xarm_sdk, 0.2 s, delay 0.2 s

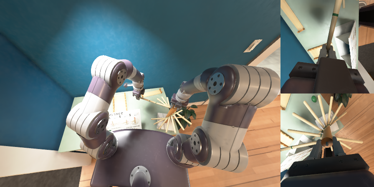R 330 -217 331, 1 0 -100, -33 -94 0, 37. L 410 50 303, -1 0 -100, -96 29 1, 11. Base. Camera 14 5 933, 57 4 -82, 8 -100 0
right.set_servo_cartesian([329.8, -216.7, 331.0, 180.0, -0.4, -19.5])
right.set_gripper_position(333)
left.set_servo_cartesian([409.7, 50.1, 303.2, 179.5, 0.0, -106.6])
left.set_gripper_position(95)
base.move(0.0, 0.0, 0.0)

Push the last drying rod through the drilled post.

right.set_servo_cartesian([329.9, -216.5, 331.2, 179.9, -0.4, -19.5])
right.set_gripper_position(241)
left.set_servo_cartesian([400.8, 14.0, 303.3, 179.5, -0.1, -107.1])
left.set_gripper_position(0)
